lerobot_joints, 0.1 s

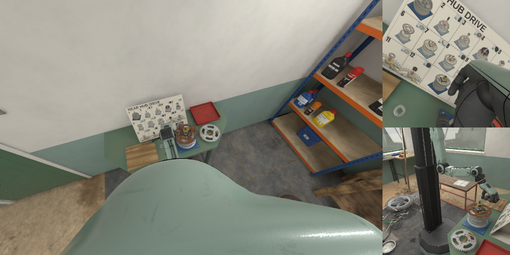R joints -3 2 100 -3 -64 4, 595 42 137, 0 0 -100, 100 -1 0, 26, tips 22 25 129, 22 87 130, 8 52 89, -13 48 80. Torso joints 826. Base. Head -14 58. Camera 97 -17 993, 52 -13 -84, -24 -97 0
{"j1.pos": -3.5, "j2.pos": 1.7, "j3.pos": 99.8, "j4.pos": -2.8, "j5.pos": -64.3, "j6.pos": 4.1, "grip.pos": 22, "thumb_x.pos": 22.4, "thumb_y.pos": 24.9, "thumb_z.pos": 128.5, "index_x.pos": 22.2, "index_y.pos": 87.1, "index_z.pos": 130.0, "middle_x.pos": 8.1, "middle_y.pos": 52.2, "middle_z.pos": 89.3, "ring_x.pos": -13.4, "ring_y.pos": 48.2, "ring_z.pos": 79.6, "t1.pos": 826.4, "forward.pos": 0.0, "left.pos": 0.0, "turn_left.pos": 0.0, "pan.pos": -13.9, "tilt.pos": 57.7}

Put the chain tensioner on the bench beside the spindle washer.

{"j1.pos": 2.6, "j2.pos": 2.2, "j3.pos": 105.6, "j4.pos": 1.2, "j5.pos": -70.8, "j6.pos": -2.6, "grip.pos": 22, "thumb_x.pos": 22.5, "thumb_y.pos": 25.3, "thumb_z.pos": 128.9, "index_x.pos": 21.8, "index_y.pos": 87.0, "index_z.pos": 130.0, "middle_x.pos": 8.1, "middle_y.pos": 52.2, "middle_z.pos": 89.4, "ring_x.pos": -13.4, "ring_y.pos": 48.2, "ring_z.pos": 79.6, "t1.pos": 826.4, "forward.pos": 0.0, "left.pos": 0.0, "turn_left.pos": 0.0, "pan.pos": -13.9, "tilt.pos": 57.7}
